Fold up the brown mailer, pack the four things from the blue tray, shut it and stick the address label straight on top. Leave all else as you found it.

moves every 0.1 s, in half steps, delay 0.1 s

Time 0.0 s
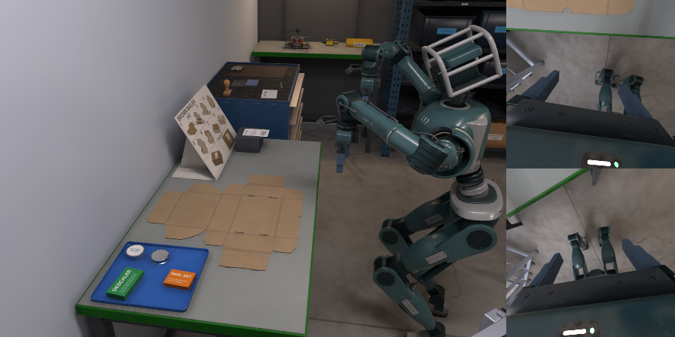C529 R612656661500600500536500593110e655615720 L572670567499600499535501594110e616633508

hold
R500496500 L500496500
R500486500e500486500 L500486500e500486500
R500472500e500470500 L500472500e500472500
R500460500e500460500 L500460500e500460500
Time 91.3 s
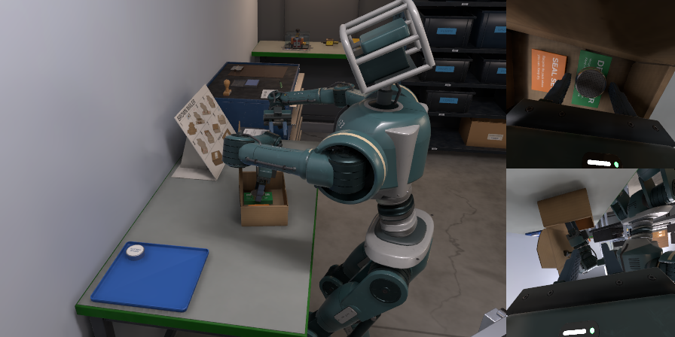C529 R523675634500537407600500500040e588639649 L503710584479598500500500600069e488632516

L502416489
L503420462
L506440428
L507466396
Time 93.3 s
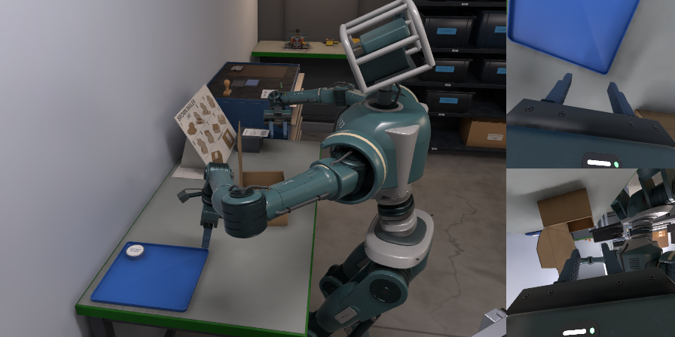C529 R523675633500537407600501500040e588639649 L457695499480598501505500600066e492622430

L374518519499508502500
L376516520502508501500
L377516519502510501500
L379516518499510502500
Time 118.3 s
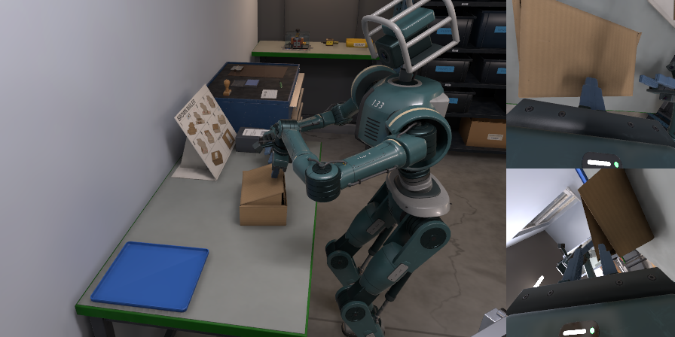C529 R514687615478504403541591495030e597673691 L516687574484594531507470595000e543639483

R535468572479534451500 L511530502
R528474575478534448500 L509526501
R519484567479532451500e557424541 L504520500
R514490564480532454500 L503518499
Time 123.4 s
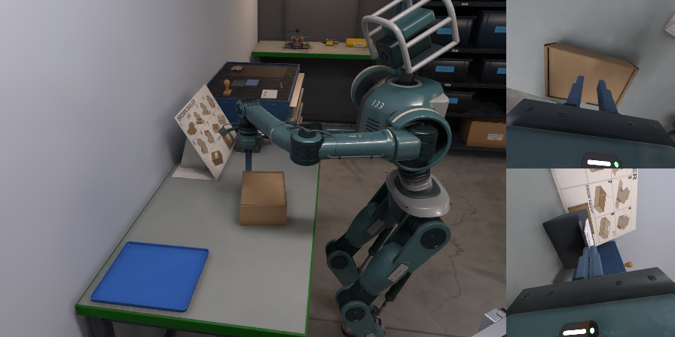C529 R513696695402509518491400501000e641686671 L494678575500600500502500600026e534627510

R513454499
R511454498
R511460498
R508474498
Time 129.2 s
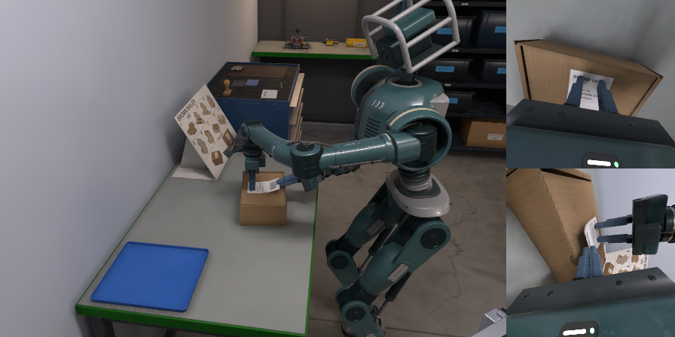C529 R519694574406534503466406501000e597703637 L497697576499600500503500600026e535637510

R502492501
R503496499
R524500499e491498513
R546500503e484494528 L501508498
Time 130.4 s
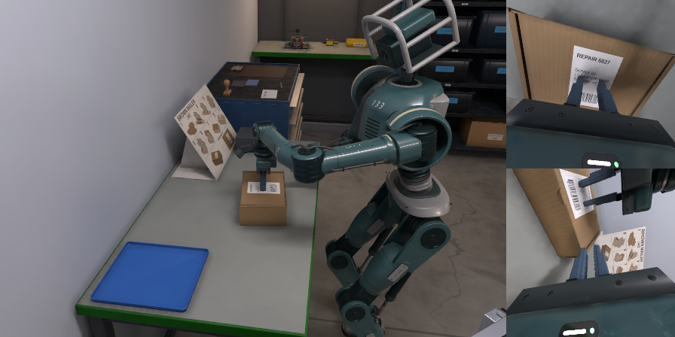C529 R532689601406534504466406502013e602694669 L507698575499600500502500600026e536637505

R491502585501530498500 L510498499
R491500573500526500527 L523486498
R495500552500518500500 L540488500
R498500529500512500500 L555500499
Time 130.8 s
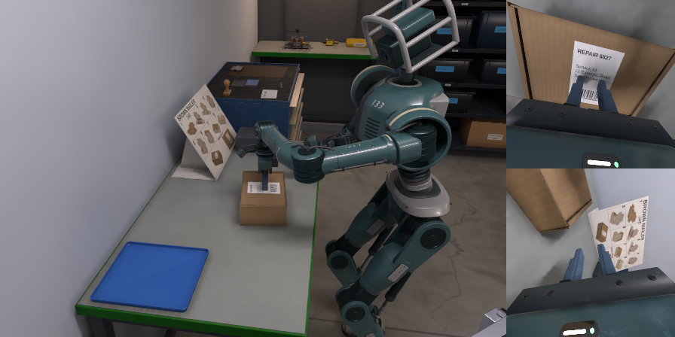C529 R530689618409534522467406508036e606691674 L510696575500600500503500600026e536637503

L542516498
L517522499
L504516500
L502510501
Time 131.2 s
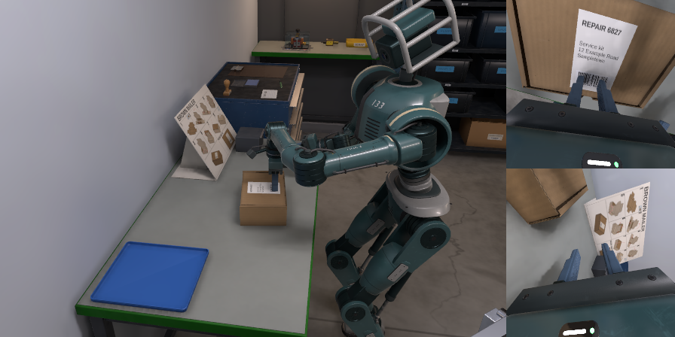C529 R530689620409534525467406510041e606691674 L517698575499600500503500600026e537638501

L502496501
L504476498499500497534
L504448483
L504430464
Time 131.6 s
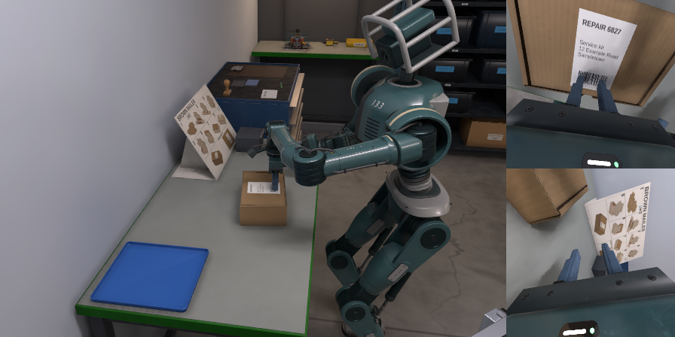C529 R530689620410534525467406510041e606691674 L518694574500600500503500600032e537635500

L505426444
L508430432
L507444438
L506460454
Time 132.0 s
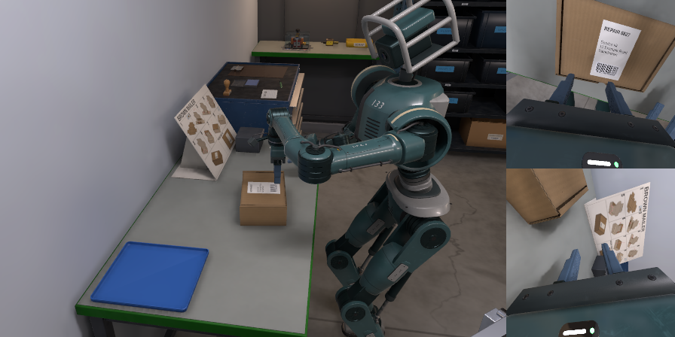C529 R530689620409534525467406510041e606691674 L519679562500600500503500600060e540628487

L502478478
hold
L500500500
hold
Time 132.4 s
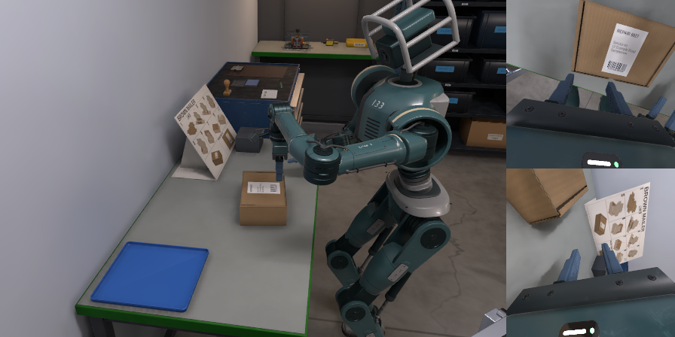C529 R530689620410534525467406509041e606691674 L519675557500600500503500600060e541627485

hold
hold
hold
hold
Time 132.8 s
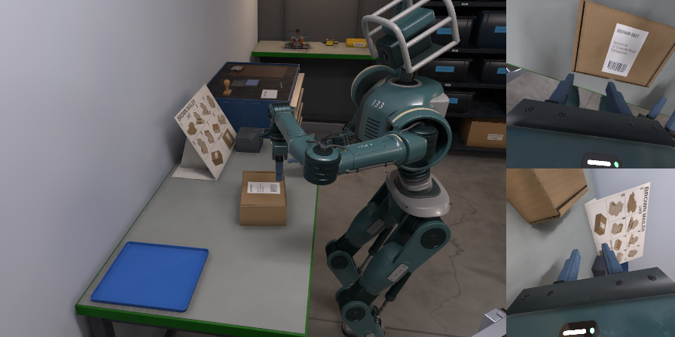C529 R530689620410534525467406509041e606691674 L519675557500600500503500600060e541627485

hold
hold
hold
hold
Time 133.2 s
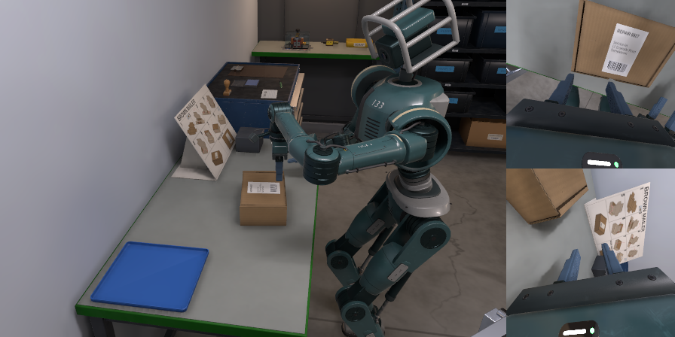C529 R530689620410534525467406509041e606691674 L519675557500600500503500600060e541627485

done
